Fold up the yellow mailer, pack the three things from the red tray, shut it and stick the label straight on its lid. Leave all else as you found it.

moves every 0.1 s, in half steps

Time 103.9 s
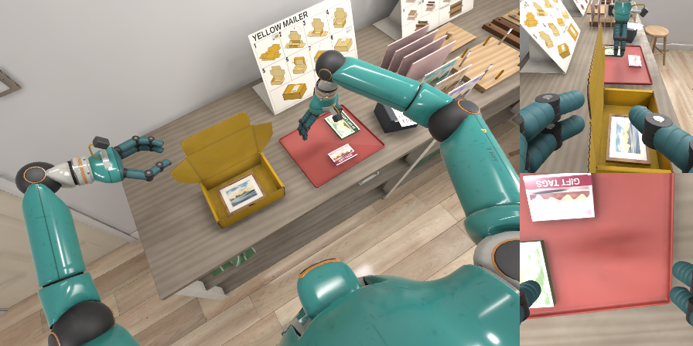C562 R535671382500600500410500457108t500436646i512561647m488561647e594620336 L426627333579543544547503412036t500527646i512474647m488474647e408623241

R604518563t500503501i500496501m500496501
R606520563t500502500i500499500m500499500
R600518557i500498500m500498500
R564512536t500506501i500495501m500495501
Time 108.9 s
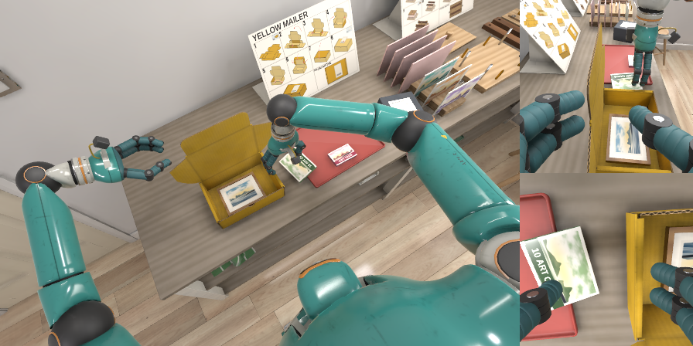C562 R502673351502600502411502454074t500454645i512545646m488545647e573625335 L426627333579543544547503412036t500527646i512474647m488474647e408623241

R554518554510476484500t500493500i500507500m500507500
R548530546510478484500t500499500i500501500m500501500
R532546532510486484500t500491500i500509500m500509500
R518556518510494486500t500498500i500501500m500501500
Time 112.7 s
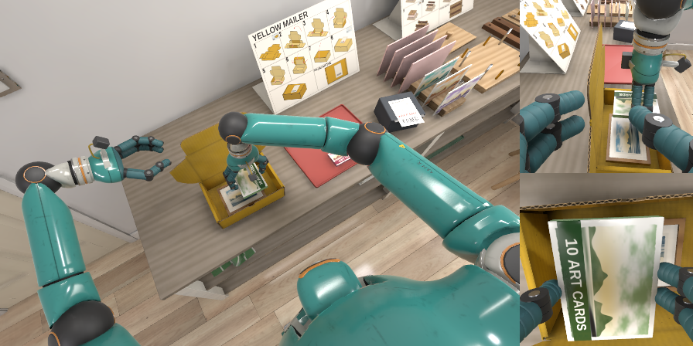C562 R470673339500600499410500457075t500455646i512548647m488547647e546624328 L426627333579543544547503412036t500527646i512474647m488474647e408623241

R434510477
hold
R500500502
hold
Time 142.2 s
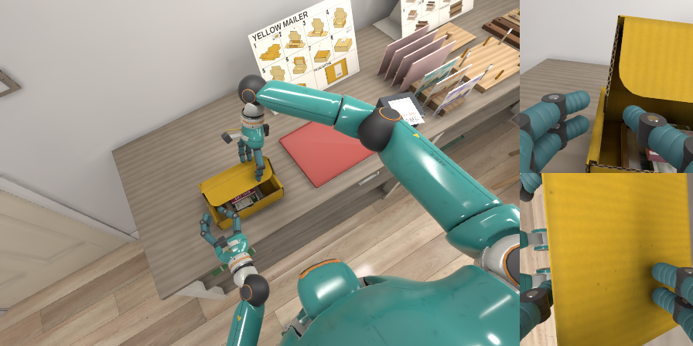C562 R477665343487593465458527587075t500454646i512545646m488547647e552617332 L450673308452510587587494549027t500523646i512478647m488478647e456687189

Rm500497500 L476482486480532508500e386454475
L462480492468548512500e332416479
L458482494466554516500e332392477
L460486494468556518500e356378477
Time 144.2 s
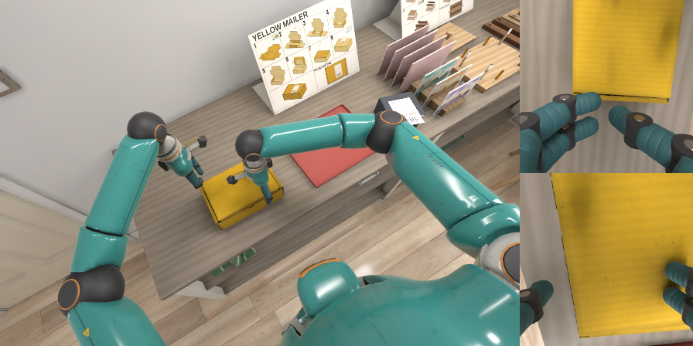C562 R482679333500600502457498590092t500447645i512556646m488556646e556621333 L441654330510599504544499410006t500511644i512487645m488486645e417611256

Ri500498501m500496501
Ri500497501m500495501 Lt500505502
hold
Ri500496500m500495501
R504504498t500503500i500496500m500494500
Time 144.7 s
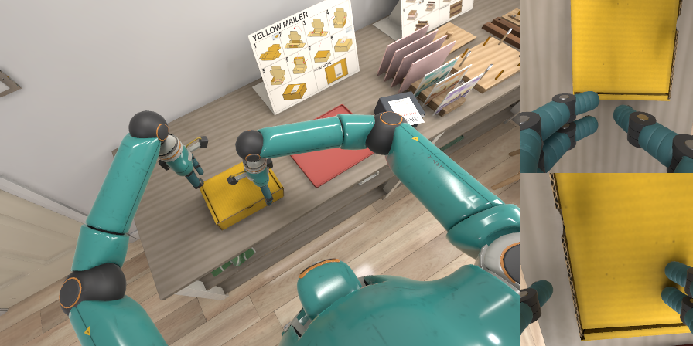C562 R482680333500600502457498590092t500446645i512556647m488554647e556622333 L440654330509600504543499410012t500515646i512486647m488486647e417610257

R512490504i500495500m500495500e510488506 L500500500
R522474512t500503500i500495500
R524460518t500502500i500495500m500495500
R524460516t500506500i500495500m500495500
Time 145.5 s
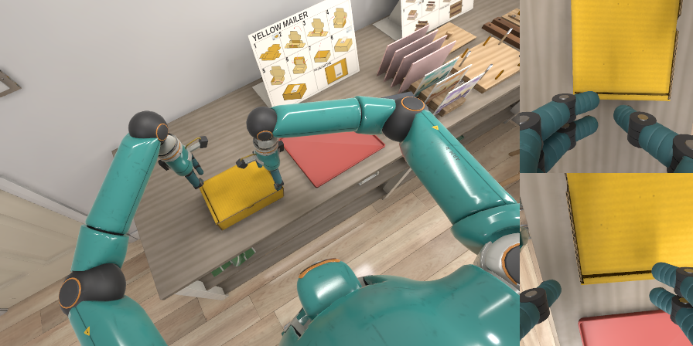C562 R491667339500600501457499590072t500455645i512544647m488543647e565614336 L440654330509599504543500410012t500515646i512486647m488486647e417610256

R514478510t500502500i500496500
Ri500499500m500499500
Rt500506500i500496500m500496500
Rt500503500i500499500m500499500
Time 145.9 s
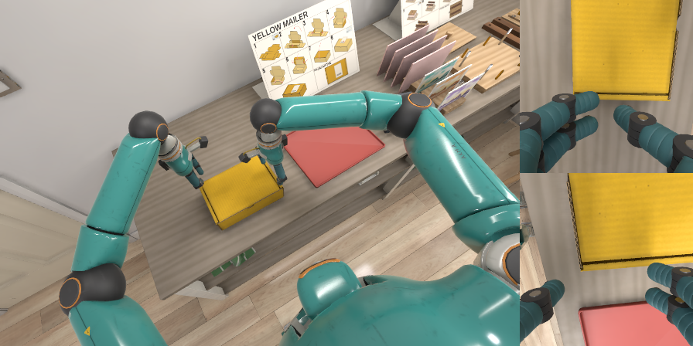C562 R492664340500600501457499590067t500457645i512541647m488540647e566613337 L440654330509599504543500410012t500515646i512486647m488486647e417610256

Rt500505500i500496500m500496500
R500502500500498500500t500499500i500501500m500501500
R498504498498498502500t500499500i500501500
R494510494496496506500i500501500
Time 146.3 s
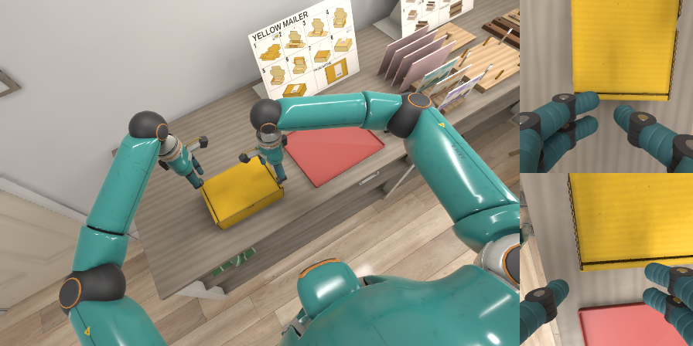C562 R492664340500600500456500590063t500460646i512540647m488539647e567613337 L440654330509599504543500410012t500515646i512486647m488486647e417610256

R490514492496496510500e508524498
R486516490496494514500e510534498
R484518488494494518500e514542496
R482520488492494520500e518548494
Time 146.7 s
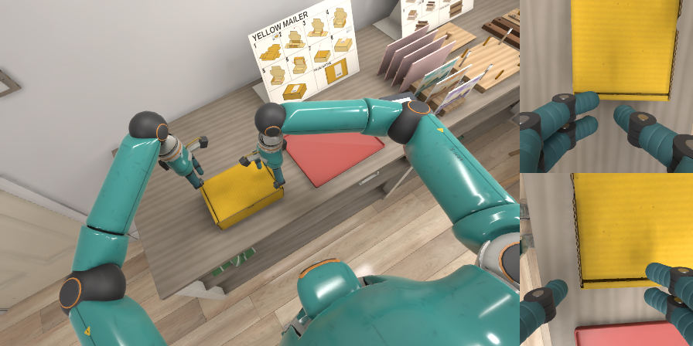C562 R489668337490599496453498588064t500459645i512540647m488540647e569620336 L440654330509599504543499410012t500515646i512486647m488486647e417611256

R480520490494492524500e520554490
R480522490494492526500e524560488
R482518492494496530500e530566484
R484516498496498534500e536570478
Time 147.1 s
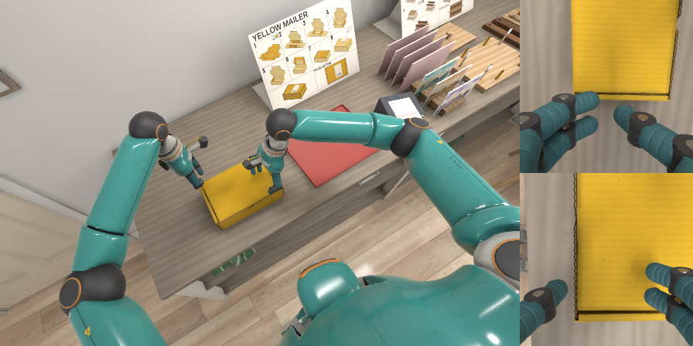C562 R485672335472595491449493586064t500459645i512540647m488540647e574632334 L440654330509599504543499410012t500515646i512486647m488486647e417611256

R490514506498500536500e540574472
R496510512500502536500e542576468
R504510520502506536500e546578460
R512508532506510536500e550576454
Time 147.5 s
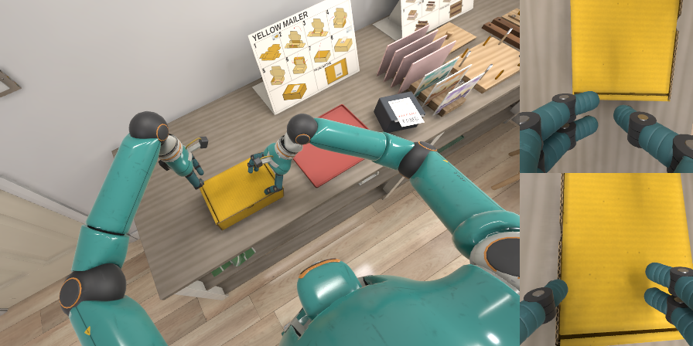C562 R483675338448585492454480587064t500459645i512540647m488540647e583648327 L440654330509599504543499410012t500515646i512486647m488486647e417611256

R526506544508514536500e554572446
R542510552512518534500e560572440
R558506562516522532500e563566432
R575510569520526526500e563562426
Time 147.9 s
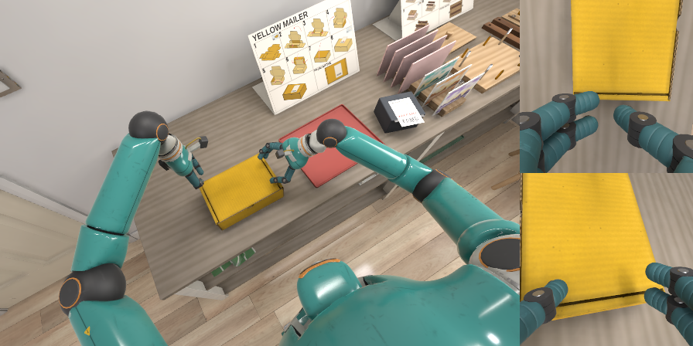C562 R491676349428569506472463589064t500459645i512540647m488540647e595663314 L440654330509599504543499410012t500515646i512486647m488486647e417611256

R593510573524530522500e565554420
R611516571526534516500e567548417
R627514569528536510500e565540412
R642514563530536504500e563532410
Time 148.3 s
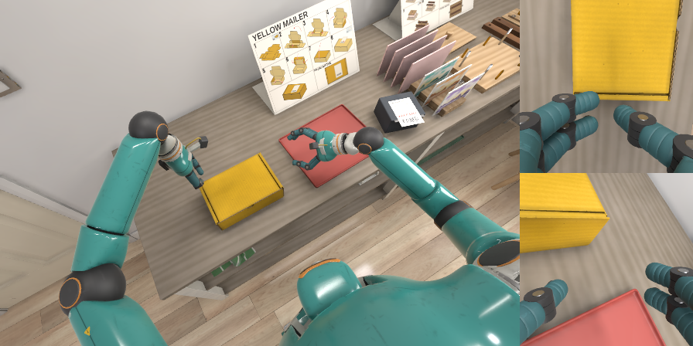C562 R515678364425556535498444583064t500459645i512540647m488540647e609674296 L440654330509599504543499410012t500515646i512486647m488486647e417611256

R654512555532536498500e561524408
R662510543530534492500e557516408
R666506533530534486500e553508410
R664500523530532482500e549502414
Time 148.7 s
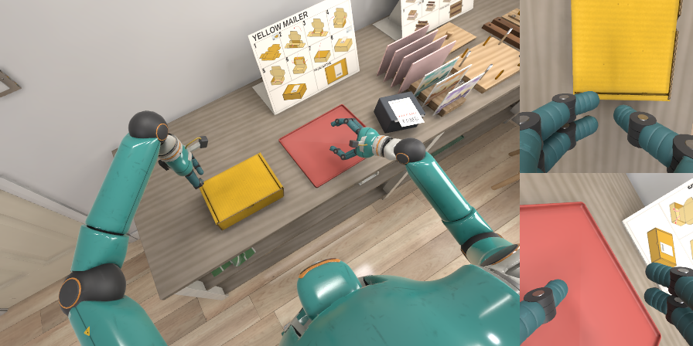C562 R549680374440548564513427567064t500459645i512540647m488540647e622677277 L440654330509599504543500410012t500515646i512486647m488486647e417610256

R660496511528530478500e545498416
R654490501526528476500e541492422
R642484493524526476500e535488428
R628482487520522474500e529486434
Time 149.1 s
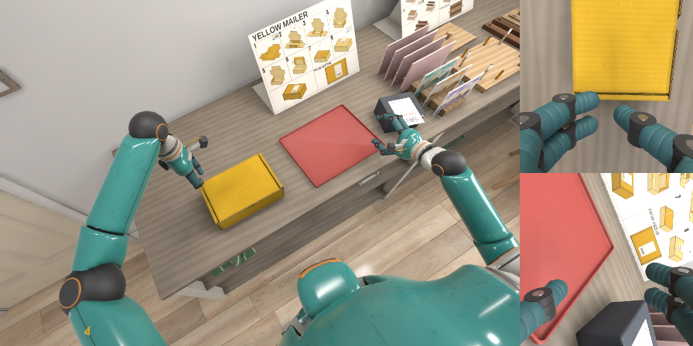C562 R583677375463542583511413548064t500459645i512540647m488540647e631675260 L440654330509599504543500410012t500515646i512486647m488486647e417611256

R614478485518518474500e524486442
R598478485516516478500
R582482485512514480500
R564478484510512484500
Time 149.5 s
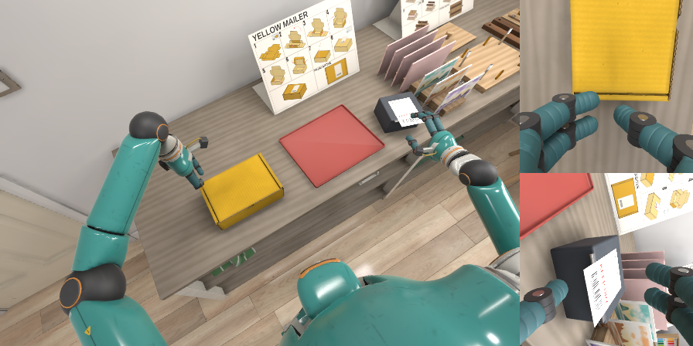C562 R605673372480537591500407537064t500459645i512540647m488540647e636672249 L440654330509599504543499410012t500515646i512486647m488486647e417611256

R548484488508508486500
R530492492504504490500
R516496496502502496500
hold
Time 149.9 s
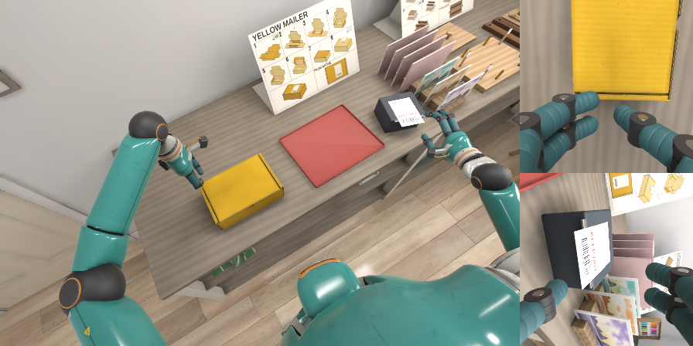C562 R613670370486534593495406534064t500459645i512540647m488540647e638670245 L440654330509599504543500410012t500515646i512486647m488486647e417611256

R500500500
hold
hold
R500512500508500500500t500501500i500499500m500499500
R500526500514500502500t500507500i500495500m500495500
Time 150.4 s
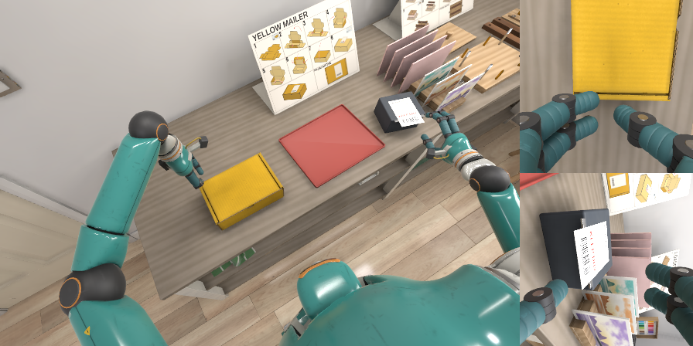C562 R613672370486531594495405530063t500459646i512540647m488539647e637671244 L440654330509599504543500410012t500515646i512486647m488486647e417611256

R500530502516500502500t500503500i500497500m500497500
R500526506516500502500t500505500i500495500m500495500
R500526508516500502500t500505500i500495500m500495500
R500524508516500502500i500491500m500491500
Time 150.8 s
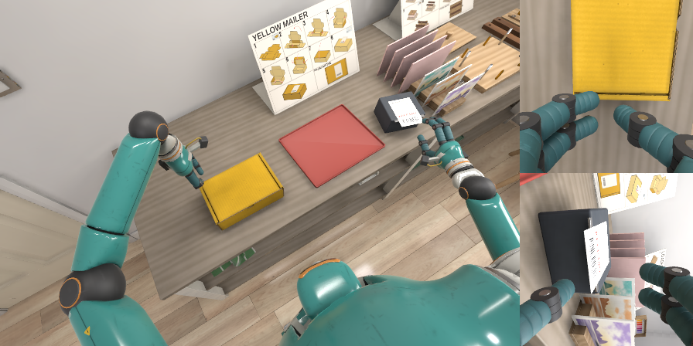C562 R613677371485519597497402519051t500466646i512534647m488534647e632673240 L440654330509599504543500410012t500515646i512486647m488486647e417611256

R498522508514500504500t500505500i500495500m500495500
R498520510512500504500t500505500i500492500m500495500
R498518512512500502500t500505500m500495500
R498514514512500502500t500505500i500495500m500495500
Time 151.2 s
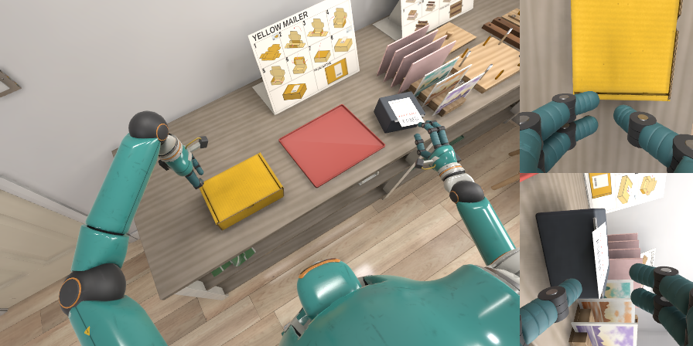C562 R612681373485509598498400509038t500471646i512526647m488527647e630675241 L440654330509599504543500410012t500515646i512486647m488486647e417611256

R496512520512500502500t500505500i500495500m500495500
R496512528510500502500t500505500i500495500m500495500
R494510540510500502500t500505500i500495500m500495500
R492508546508500502500t500505500i500495500m500495500
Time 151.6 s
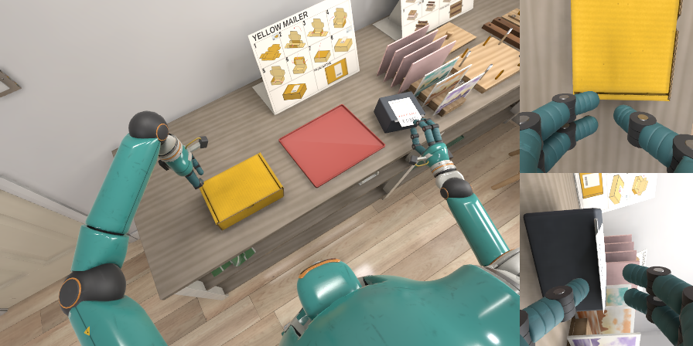C562 R611683380484501599500400501027t500477646i512521647m488521647e628677247 L440654330509599504543500410012t500515646i512486647m488486647e417611256

R494504532506500500500t500505500i500495500m500495500
Rt500505500i500495500m500495500
Rt500505500i500495500m500495500
Rt500505500i500495500m500495500
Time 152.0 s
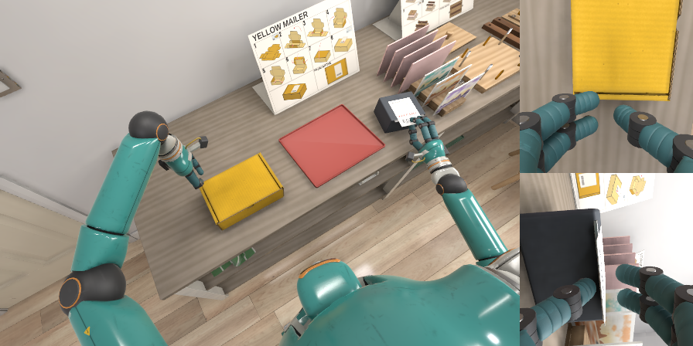C562 R611683383484500599500400500015t500483646i512515647m488516647e628678251 L440654330509599504543500410012t500515646i512486647m488486647e417611256

Rt500505500i500495500m500495500
Rt500505500i500494500m500495500
Rt500505500i500494500m500494500
Rt500505500i500494500m500494500
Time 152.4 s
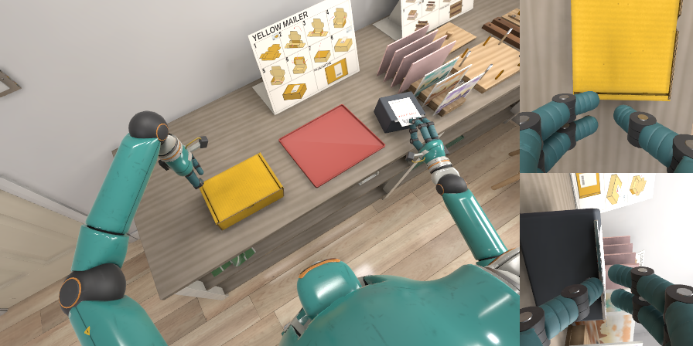C562 R611683383484500599500400500003t500489646i512509647m488510647e628678251 L440654330509599504543500410012t500515646i512486647m488486647e417611256

Rt500505500i500494500m500494500
R500498500t500502499i500498499m500498499
R500490502t500509495i500492496m500493496
R500476500t500518490i500486493m500486493
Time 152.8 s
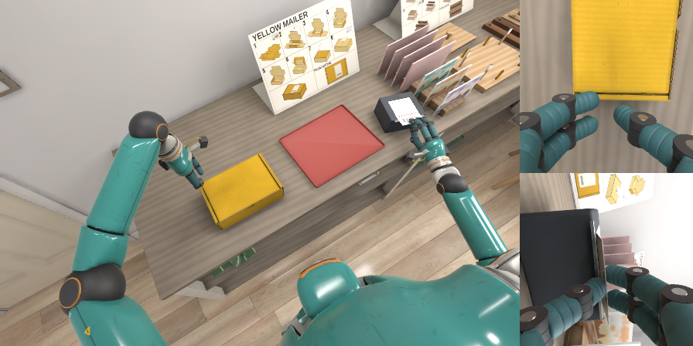C562 R611682383484500599500400500000t500492645i512506646m488506646e628678251 L440654330509599504543500410012t500515646i512486647m488486647e417611256

R504454488t500525485i500481489m500481490
R500436476i500481490
R468424470t500522487
R428420469498498500500
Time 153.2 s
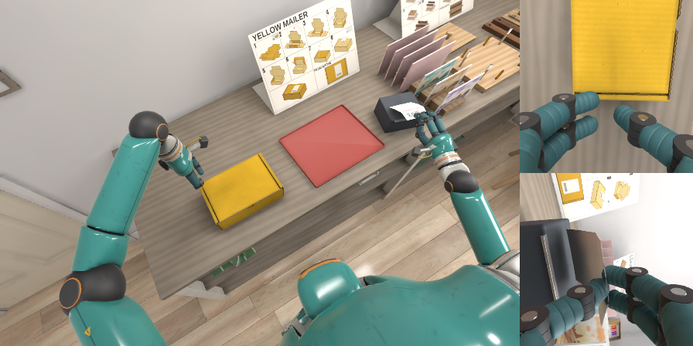C562 R606668378484500599500400500000t500494644i512505646m488506646e626678247 L440654330509599504543500410012t500515646i512486647m488486647e417611256

R402434477494494498500
R392454485486490496500
R384466497476482494500
R376470507466476492500e483502596
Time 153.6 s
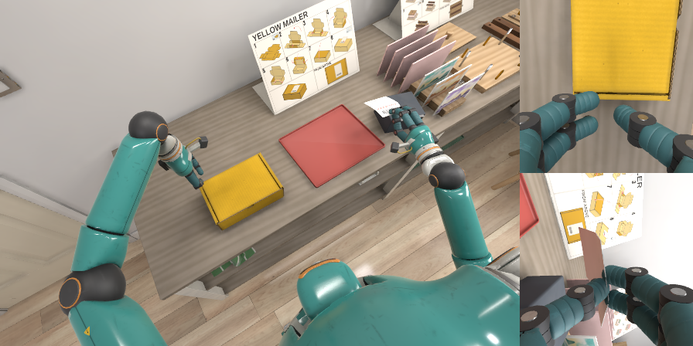C562 R582658376475514596496401513000t500494644i512505646m488506646e615684253 L440654330509599504543500410012t500515646i512486647m488486647e417611257

R372476509460472488500e489490624
R374482503458472486500 L500502502500494500500t500499500i500501500m500501500
R380490489466478486500 L500508504496464500500
R382492471476486488500 L500510508494432500500
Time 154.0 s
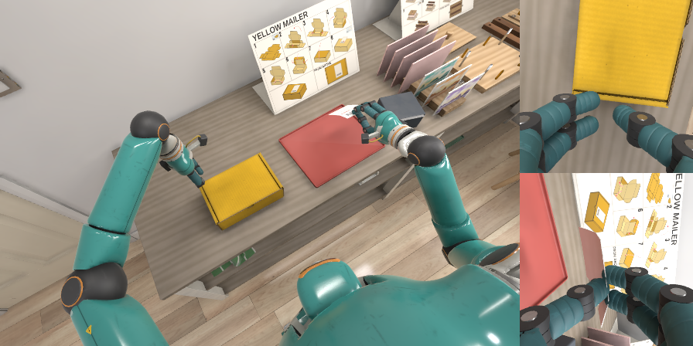C562 R556655376463540584483408537000t500494644i512505646m488506646e611681278 L440655331508600504558498419010t500514646i512487647m488486647e417611257

R386498455484494492500 L500514508492418500500t500496499i500503499m500503499
R390498443488498496500 L498514508492414500500t500498500i500503500m500503500
R392500437492502498500 L500514508492414500500t500496499i500504499m500504499e508502508
R388500435494502498500 L500514508492414500500t500498500i500503500m500503500e508500508
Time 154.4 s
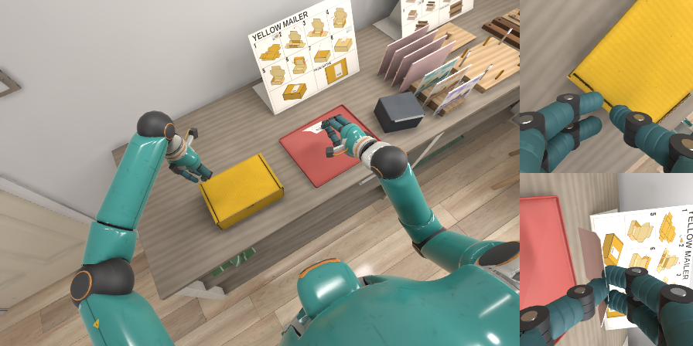C562 R532655363464548580480412543000t500494644i512505646m488506646e594683286 L440658332506600503595495469004t500511645i512490646m488490646e419612259

R391502433496502498500 L500512508494414500500t500496500i500505500m500505500
R391502433496502500500 L500512510494414502500t500496500
R391506433496502500500 L500514508494414502500t500496500i500504500m500505500
R390506435 L500514508496420502500t500497499i500503499m500503499
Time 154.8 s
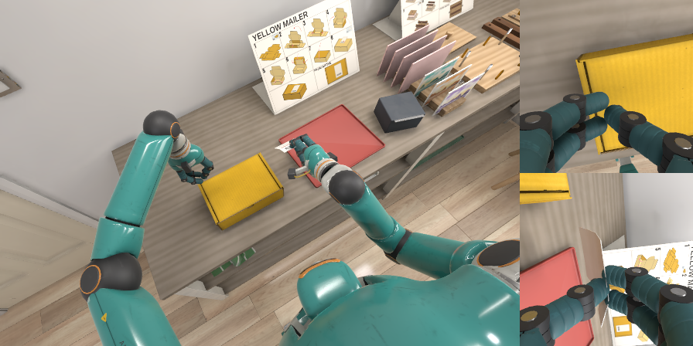C562 R508656349466550580480413546000t500494644i512505646m488506646e574684284 L440661334504600501595496531000t500506645i512494646m488494647e422614261

R390512435508500504500 L500510504498448500500t500489495i500509496m500509496
R392518435520498510500 Lt500481489i500515492m500515492
R398530437530494514500e500512456 Lt500480488i500516492m500516492
R404536439536492518500e516512464 Lt500488493i500510495m500510495
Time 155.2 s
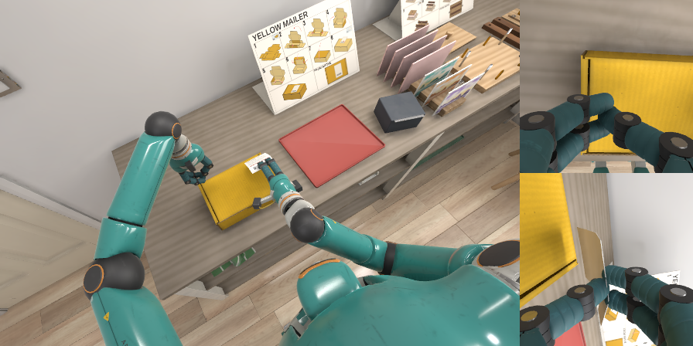C562 R485660336461533586486406530000t500494644i512505646m488506646e566685276 L440661335504600502589496546000t500502643i512498645m488498645e422615261

R420540449532492516500e514510472 Lt500495497i500505498m500505498
R438536462522492512500e504506480 Lt500502501i500499501m500499501
R464520480512494506500 Lt500503501i500498501m500498501
hold
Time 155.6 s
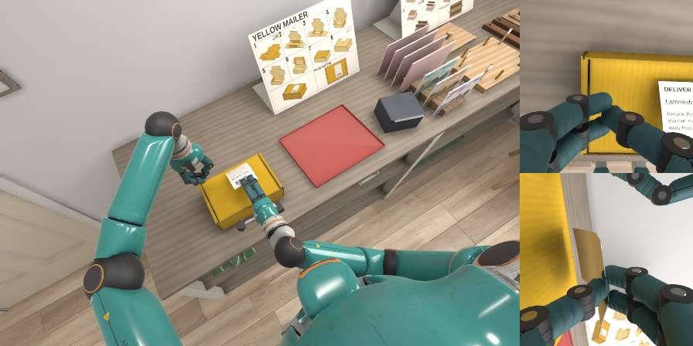C562 R473665329455517588492401515000t500494644i512505646m488506646e567687271 L440661335504600502589496545000t500505644i512496646m488496646e422615261

hold
hold
hold
R500500500 Lt500499500
R500508500496500498500 L514508508498500502500
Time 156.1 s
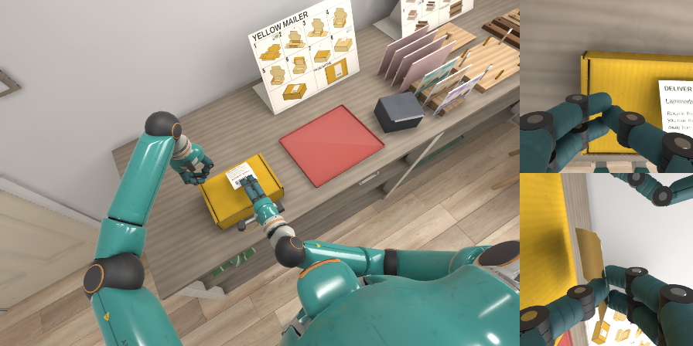C562 R473666329455517588492402515000t500494644i512505646m488506646e567687271 L440661335504600502589496545000t500505644i512496646m488496646e422615261

R500520500492500496500 L542524522496500506500i500501500m500501500
R502528502486500492500 L564536534
R502528502478500488500 L574538537498500504500
R500520502468500484500 L574536535t500499500
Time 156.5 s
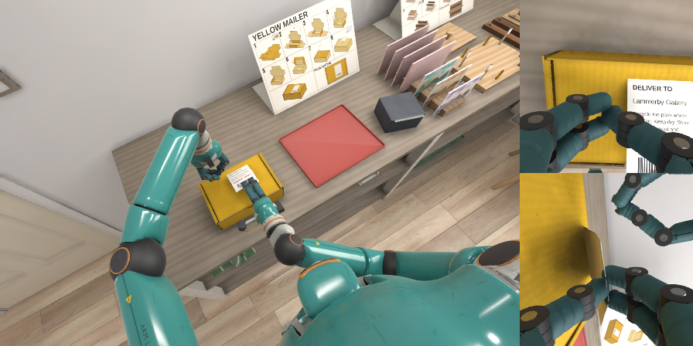C562 R474671330456529585487404525000t500494644i512505646m488506646e566687270 L451668341500600499589500545000t500505644i512496646m488496646e432617269

R498516500458500478500 L572536531e558506532
R498510498462500480500 L556540520
L534546508
R500502502486500494500 L516548500
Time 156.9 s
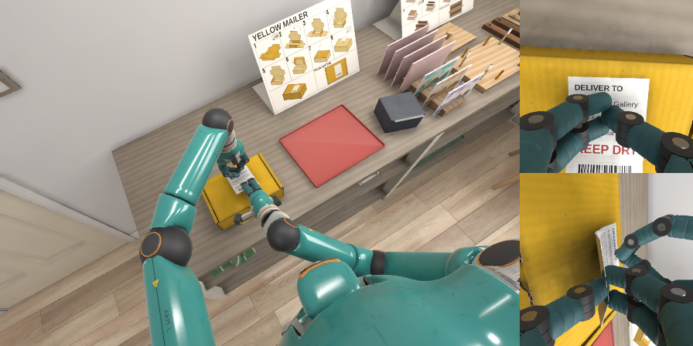C562 R474674329461553576476415547000t500494644i512505646m488506646e557684270 L463677345500600499589500545000t500505644i512496646m488496646e442620274

R498504504476500488500t500517491i500486493m500486494 L506534498
R496502506464500480500t500515492i500487494m500488494 L502518500m500501500
R496504506460498478500t500516491i500486493m500487494e436464524 L502518498
R496504506460498480500t500519490i500484492m500485493 Lt500490495i500508497m500507497
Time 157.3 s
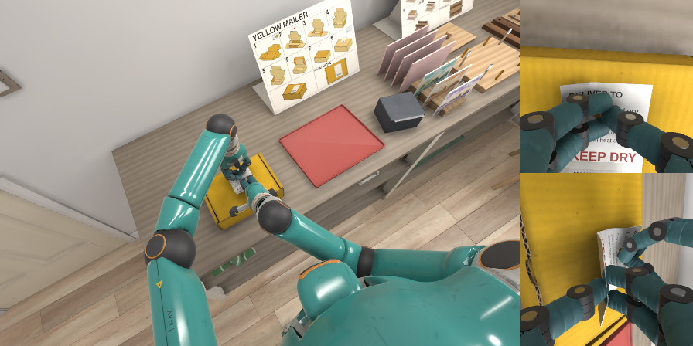C562 R474675330469573561467432565000t500494644i512505646m488505646e546679273 L464679345500600500589500546000t500505644i512496646m488496646e443621273

R496504508460500480500t500521487i500482490m500483491 Lt500482490i500515493m500514493
R496502506468500482500t500522487i500481490m500482491 Lt500478486i500518490m500518490
Li500517491
R498500500496500498500 Lt500481488i500516492
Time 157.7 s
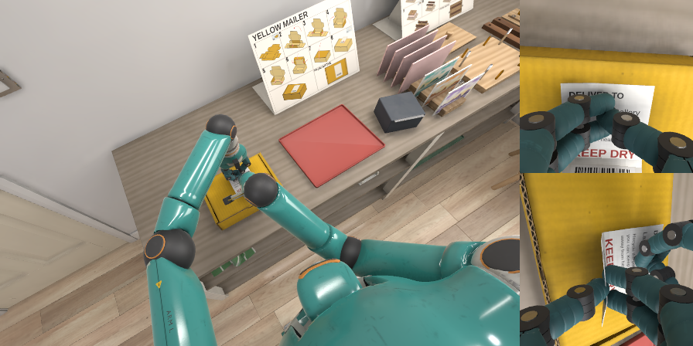C562 R473676330478587543460452578000t500494644i512505646m488505646e537672277 L464680345500600500589500546000t500501642i512499644m488499644e443622273

Lm500516492
hold
Rt500512494i500490495m500491496
Rt500501500i500499500m500499500
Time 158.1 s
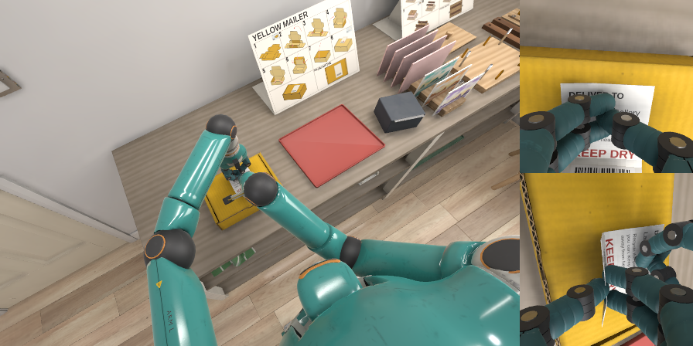C562 R473676330478588543460452578000t500494644i512505646m488505646e537672277 L464680345500600500589500546000t500500642i512499644m488499644e443622273

Rt500498500i500501500m500501500
Rt500497500i500503500m500503500
Rt500496500i500504500m500504500
Rt500491500i500510500m500509500
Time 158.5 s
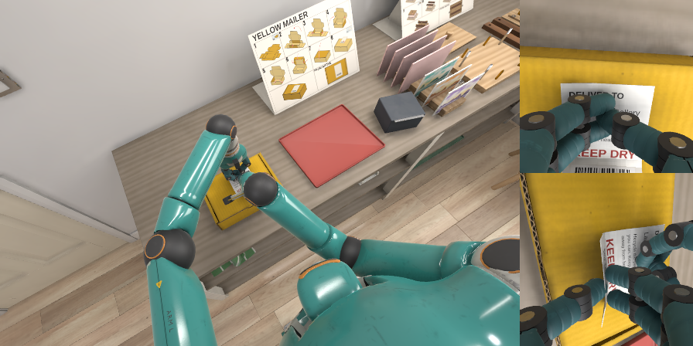C562 R473676330478588543460452578000t500492644i512508646m488508646e537672277 L464680345500600500589500546000t500500642i512499644m488499644e443622273

Rt500485501i500512500m500511500
Rt500483501
Rt500487500m500506500
R500498500t500492499
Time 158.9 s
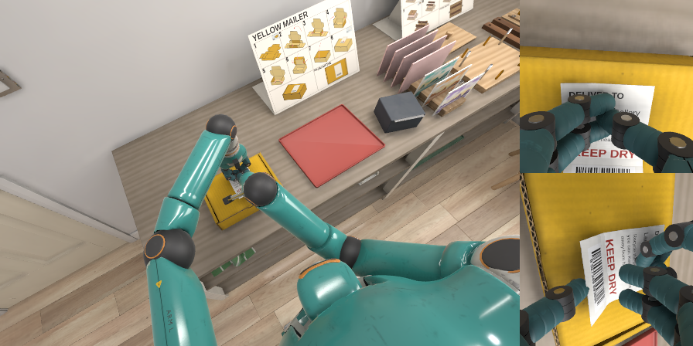C562 R473676330478588543460452578026t500476645i512519646m488518646e537672277 L464680345500600500589500546000t500500642i512499644m488499644e443622273

R502498496502500502500
R506496488504500502500t500497500e514510502
R512492478512500506500t500501500i500498500m500499500e528520498
R518488472522500512500t500507499i500495499m500496499
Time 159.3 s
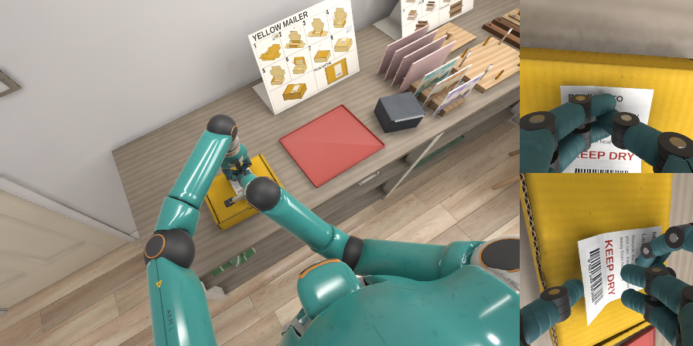C562 R474676329476585547461448576029t500473645i512520646m488520646e540674277 L465680345500600500589500545000t500500642i512499644m488499644e443622273

R520480468526500514500t500511497i500493498m500493498
R518474474524502512500t500511497
R512476482516502510500t500498501i500506501m500505501
R506488492508500504500
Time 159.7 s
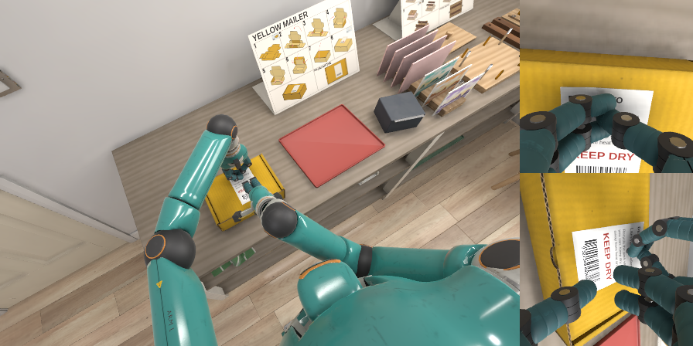C562 R477671323469574560467433566015t500483643i512515645m488515645e547679273 L464680345500600500589500545000t500500642i512500644m488499644e443622273

hold
hold
hold
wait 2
R498502504
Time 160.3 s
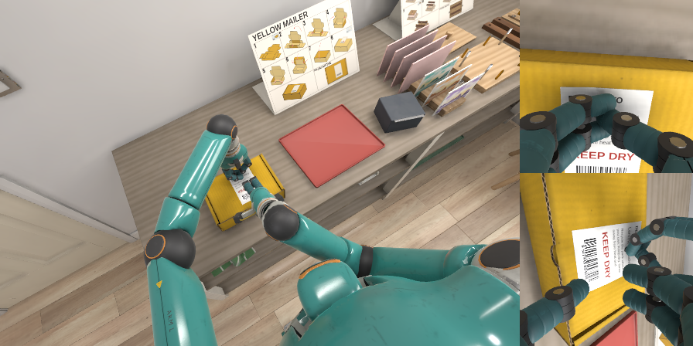C562 R478670323469573561466432565027t500477645i512522647m488521646e548679273 L464680345500600500589500545000t500500642i512500644m488499644e443622273

R498502506
hold
hold
hold
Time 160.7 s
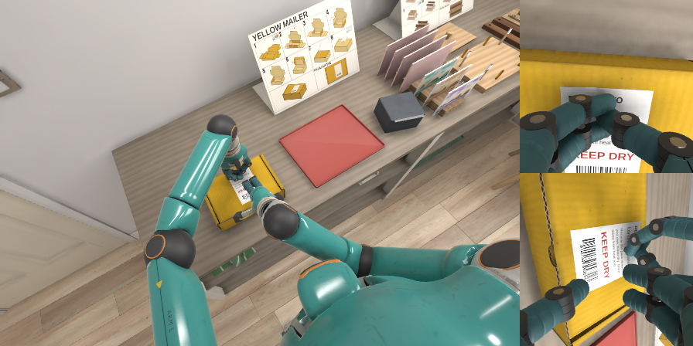C562 R478670323469573561466432565027t500477645i512522647m488521646e547679273 L464680345500600500589500545000t500500642i512500644m488499644e443622273

R542496498524498514500i500501500m500501500 L498498498
R584488499544494524500t500497500i500503500m500504500 L502486490
R598476523540490522500i500503500 L516486466
R584462557524490514500t500495500i500505500m500505500e610512535 L528492448
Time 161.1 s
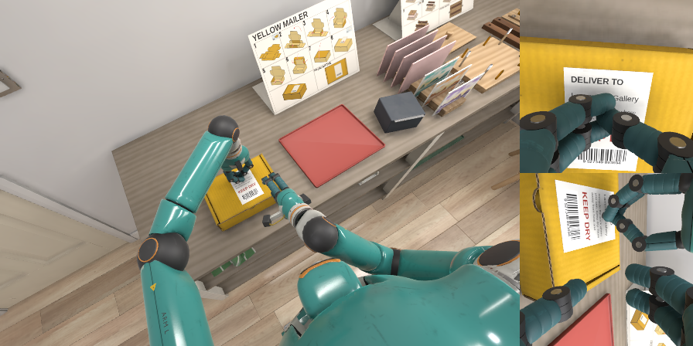C562 R491667325458554573473416546032t500475645i512524647m488524646e569687272 L466678342500600500589500545000t500501642i512499644m488499645e439622272

R567466575512490508500m500504500e582496551 L520514458
R557472576508490504500t500496500i500505500m500504500 L508526482
R549484566504492502500t500495500i500505500m500505500 L502524496
R544488556504494502500 L502508498
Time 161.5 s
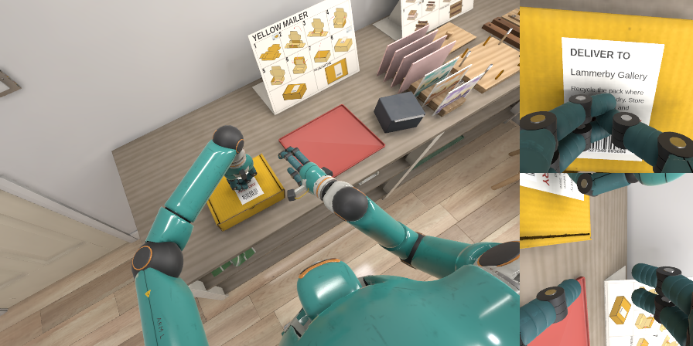C562 R505660342450546573474411538043t500469645i512530647m488529646e584685281 L468680336499600500589500546000t500501642i512499644m488499645e436625269

R538494550502494502500t500493500i500506500m500507500 L504496496t500484490i500513493m500513493
R536494548502492502500t500496500i500504500m500504500 L506486488t500490494i500508496m500508496
R532492546502492500500t500493500i500508500m500508500 L516484470t500496498i500503499m500503499e478496488
R530494540502494500500t500496500i500504500m500504500 L524496452t500502501i500498501m500498501e474504482
